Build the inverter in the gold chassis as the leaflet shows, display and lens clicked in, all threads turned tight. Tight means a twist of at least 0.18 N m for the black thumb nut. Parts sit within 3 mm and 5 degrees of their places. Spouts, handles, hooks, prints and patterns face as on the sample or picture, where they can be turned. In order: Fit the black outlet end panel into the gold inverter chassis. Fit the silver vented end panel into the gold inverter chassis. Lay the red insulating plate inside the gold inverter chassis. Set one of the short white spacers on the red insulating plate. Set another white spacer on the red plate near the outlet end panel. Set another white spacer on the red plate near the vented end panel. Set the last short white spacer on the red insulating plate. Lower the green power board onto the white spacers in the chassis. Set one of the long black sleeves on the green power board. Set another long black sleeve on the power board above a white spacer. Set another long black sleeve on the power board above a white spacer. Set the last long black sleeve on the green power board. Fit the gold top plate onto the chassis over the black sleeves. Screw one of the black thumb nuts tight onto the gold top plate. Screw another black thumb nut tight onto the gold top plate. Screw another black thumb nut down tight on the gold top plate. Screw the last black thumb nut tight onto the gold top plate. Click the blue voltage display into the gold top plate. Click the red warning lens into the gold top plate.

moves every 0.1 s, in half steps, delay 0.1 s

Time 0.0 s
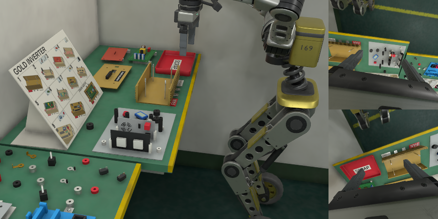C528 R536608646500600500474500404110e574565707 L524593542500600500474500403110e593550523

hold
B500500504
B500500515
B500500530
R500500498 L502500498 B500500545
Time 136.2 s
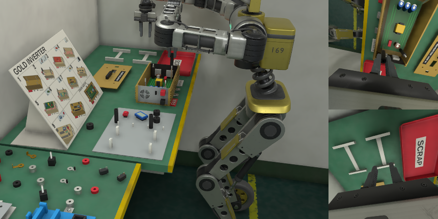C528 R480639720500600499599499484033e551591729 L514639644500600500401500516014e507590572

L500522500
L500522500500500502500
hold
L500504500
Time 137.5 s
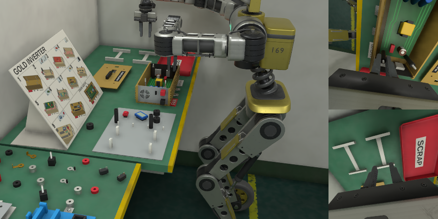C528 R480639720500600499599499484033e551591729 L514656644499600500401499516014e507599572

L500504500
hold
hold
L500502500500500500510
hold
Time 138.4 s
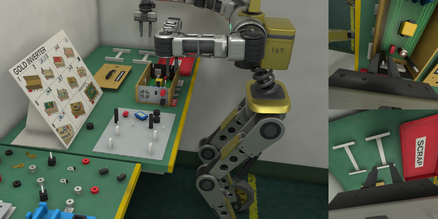C528 R480639720500600499599499484033e551591729 L514656644499600500401499516024e507599572

L500456500
L500436500
L499438490500496500511e497462494
L495458476500490500500
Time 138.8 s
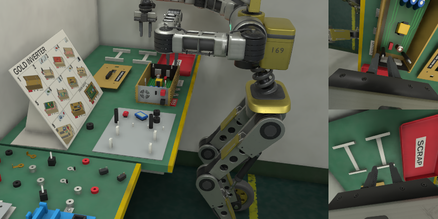C528 R480639720500600499599499484033e551591729 L514644643499600500401499515035e507593571

L491482453500480500500
L485498423500466498500
L480504400500454498500
L479506388500450500500
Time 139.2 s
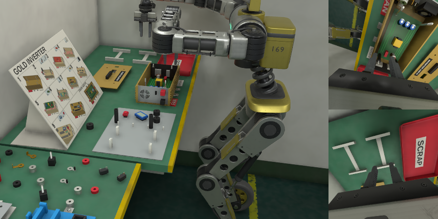C528 R480640720500600499599499484033e551591729 L511642628500600500400500491035e505593556

L478508382500448500500e513502382
L476508380500446498500e523500381
L476506382498446498500
L478506382498446500500
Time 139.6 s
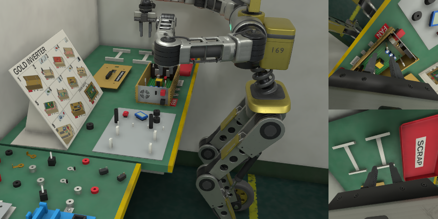C528 R480639720501600499599499484033e551591729 L506644602500600500412500452035e510594530

L478508382500446500500
L476508380500446500500
L476510380498448500500
L478510382498448500500
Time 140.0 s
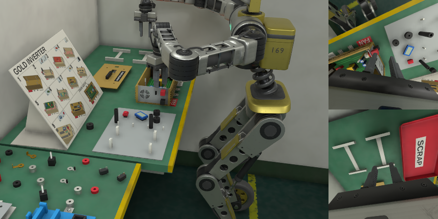C528 R480639720500600499599499484033e551591729 L501646576499600500438500421035e524595507

L479508384500448500500e576494429
L477508384500448500500
L480510396500454500500
L485514419500464500500
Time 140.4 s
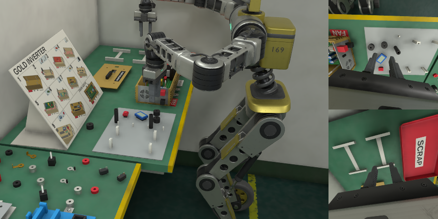C528 R480639720500600499599500484033e551591729 L497648551499600501472500404035e540595493

L490518447498476500500
L495526474498488498500
L499524490500496500500
L498514498
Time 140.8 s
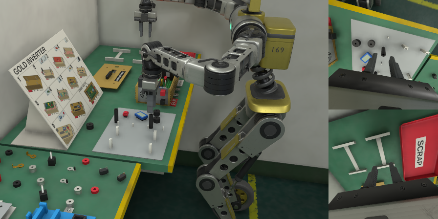C528 R480639720500600499599499484033e551591729 L495652544500600500484500401035e545596491

L500504500500500500500
hold
L500500502
hold
hold
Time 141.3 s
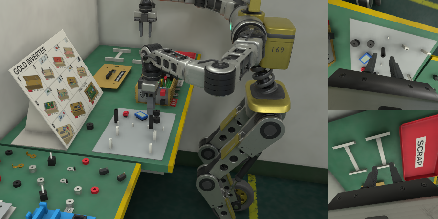C528 R480639720500600499599499484033e551591729 L495653544500600500484500401035e545596491

L500500500
hold
L500508500
L500522500
L498534500
L498536500
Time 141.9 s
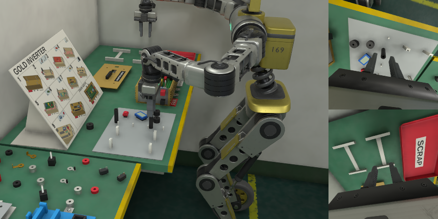C528 R480639720500600499599499484033e551591729 L495657544500600500484500401035e544597491

L500528500
hold
hold
hold
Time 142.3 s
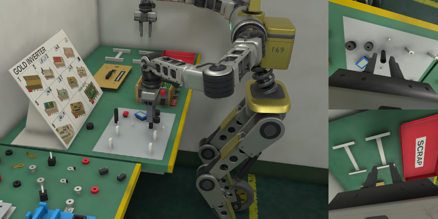C528 R480639720500600499599499484033e551591729 L495661544500600500484500401035e544598491

L500500500500500500465
hold
hold
hold
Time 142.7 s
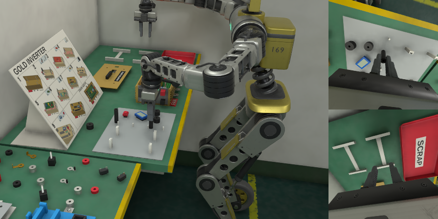C528 R480639720500600499599499484033e551591729 L495661544500600500484500401014e544598491

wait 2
L500484500
L500464500
L500442502500498500500
L499432508500494500500
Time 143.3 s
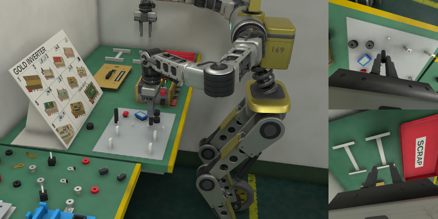C528 R480639720500600499599499484033e551591729 L495654544500600500484500401014e545596491

L495444529500480500500
L494462551500464500500e458486523
L488470574500446498500
L486472592500432498500
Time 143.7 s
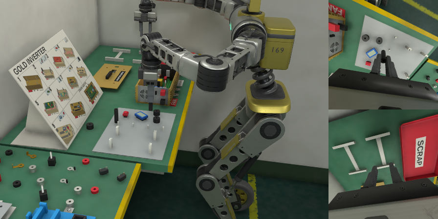C528 R480639720500600500599499484033e551591729 L494643554500600500510500401014e536594496

L486476602500426500500
L486474602500426502500
L486472602502424502500e434482578
L486474602502424500500e441476581
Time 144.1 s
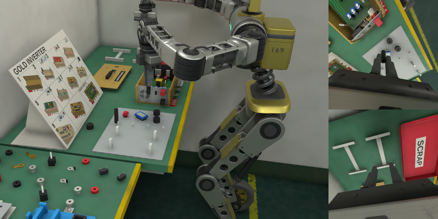C528 R480639720500600500599499484033e551591729 L491638576500600500561500421014e520591511

L486474602502424500500
L486474602502426500500
L486478592500432502500
L489482580500440502500
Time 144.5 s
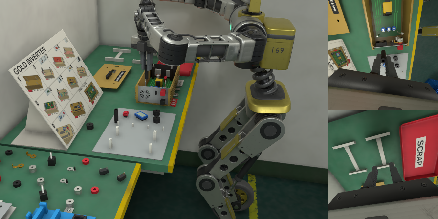C528 R480639720500600500599499484033e551591729 L487632600500600499595500469014e510587530

L492498553502458500500
L495514529502478500500
L497530510
L500534504500498500500
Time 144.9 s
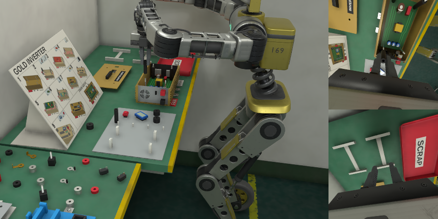C528 R480639720500600500599499484033e551591729 L486636606500600500599500484014e508588538

L500524500
hold
L500502498
hold
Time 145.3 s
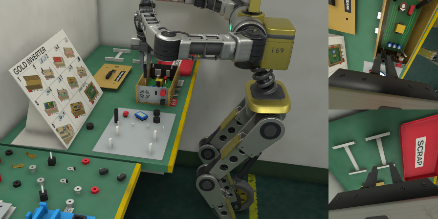C528 R480639720500600499599499484033e551591729 L486638606500600500599500484014e508589537

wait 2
L500502500
L502506500
L502512500
L500518500
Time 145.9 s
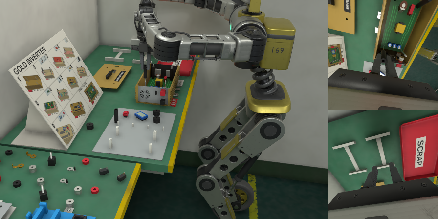C528 R480639720500600499599499484033e551591729 L487639606500600500599500484014e508590537

L500522500
L500522500
L500514500
hold
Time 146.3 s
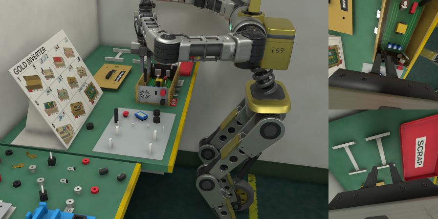C528 R480639720500600499599499484033e551591729 L487643606500600500599500484014e508592537

hold
hold
L500516500
L500534500
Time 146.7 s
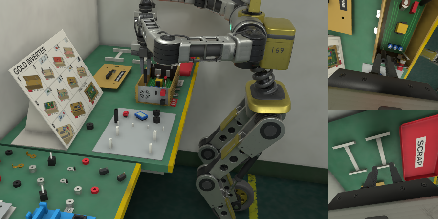C528 R480639720500600499599499484033e551591729 L487645606500600500599500484014e508593537

L500550500e500516500
L500556500
L500544500
L500526500
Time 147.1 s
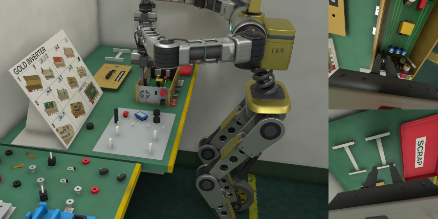C528 R480639720500600499599499484033e551591729 L487656606500600500599500484014e508597537

L500510500
hold
L500502500
hold
L500502500500500500510
hold
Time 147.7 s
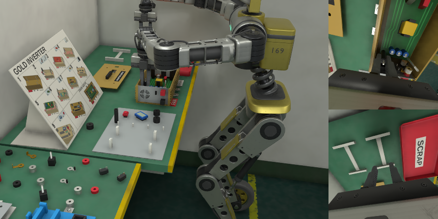C528 R480639720500600499599500484033e551591729 L487656606500600500599500484014e508598537

hold
hold
L500496500
L500484500
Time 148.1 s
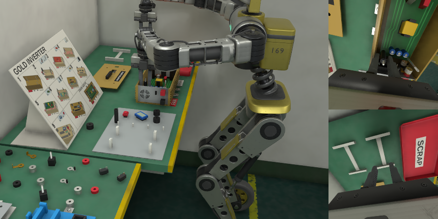C528 R480639720500600499599499484033e551591729 L487657606500600500599500484024e508598537

L500468500
L500446500
L500432498500502500511
L495446489500510500500
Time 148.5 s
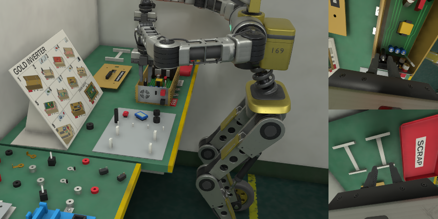C528 R480639720500600499599499484033e551591729 L487648606500600500599500484024e508593537

L489470475500520500500
L478492452500538500500
L470504433498554500500
L465510421498564500500e522500445
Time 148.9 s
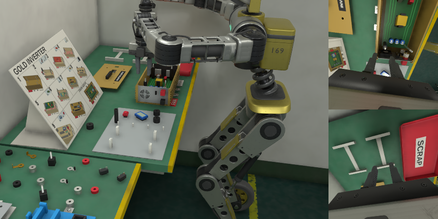C528 R480639720500600499599499484033e551591729 L483642598500600500593500463035e510592530

L462510418500570500500e524502445
L462510414500572500500e526506447
L464512414500572500500e525506455
L464512416498572500500e525500459
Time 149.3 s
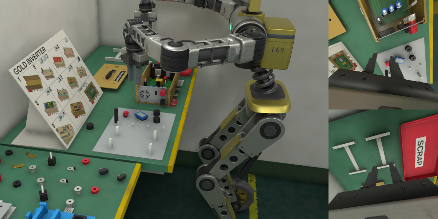C528 R480639720500600499599500484033e551591729 L475644580500600500562500422035e516593518

L462510416498572500500
L462510414500572500500
L464512418500570500500
L470512431498560500500
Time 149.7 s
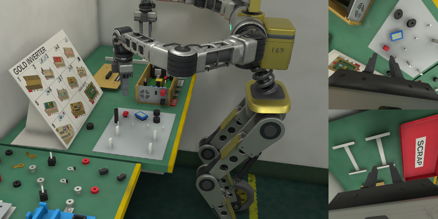C528 R480639720500600499599499484033e551591729 L467647561500600500514500401035e520594511

L476516448498546500500
L486524469500528500500
L494528487500512500500
L498518496
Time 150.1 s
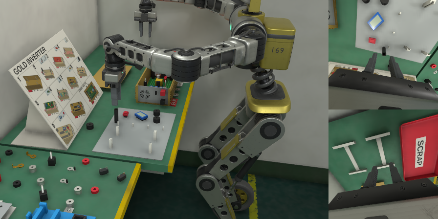C528 R480639720500600499599499484033e551591729 L463651552500600500485500401035e522596510

L500508500
hold
hold
hold
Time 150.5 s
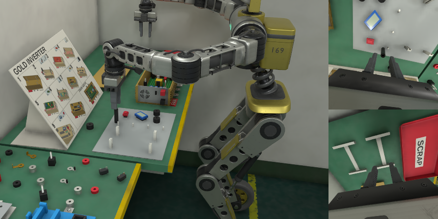C528 R480639720500600499599499484033e551591729 L463653552500600500484500401035e522596510

L500514500
L500530502
L500538502
L500534500
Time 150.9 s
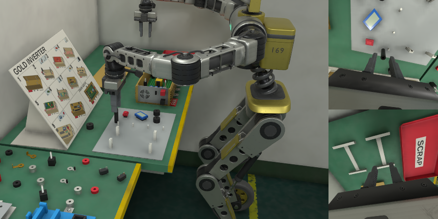C528 R480639720500600499599499484033e551591729 L463658552500600500484500401035e522599510

L500520500
hold
hold
L500500500500500500465
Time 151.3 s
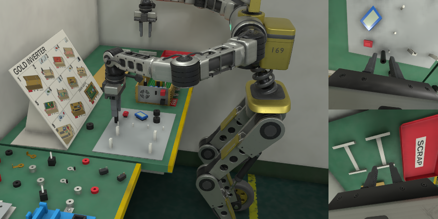C528 R480639720500600499599499484033e551591729 L463661552500600500484500401033e522600510

hold
hold
hold
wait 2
L500482500
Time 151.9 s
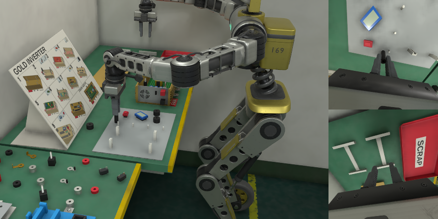C528 R480639720500600499599499484033e551591729 L463661552500600500484500401013e522600510

L500464502
L502442504500502500500e502470496
L505432507500506500500
L518442520500520500500
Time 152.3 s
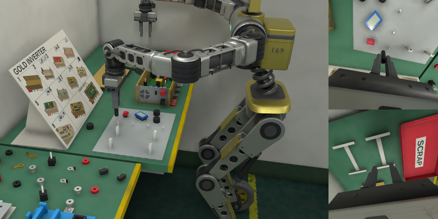C528 R480640720501600499599499484033e551591729 L463650553500600500482500402013e522594510

L535462538500536500500
L553472558500552500500
L567474577500566500500
L574474584500574500500
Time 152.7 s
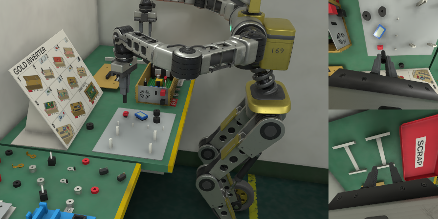C528 R480639720500600499599499484033e551591729 L474642565499600500448499415013e521592510

L574472584500576498500e481484526
L574474584500576498500e478480533
L574474586500574498500
L574474584500574500500
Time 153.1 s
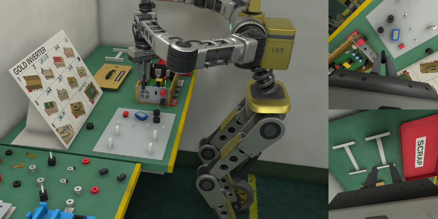C528 R480640720501600500599499484033e551591729 L492636586499600500407499464013e517589517

L572474582500574500500
L567476575500568498500
L556482564500556498500
L537498544502538500500
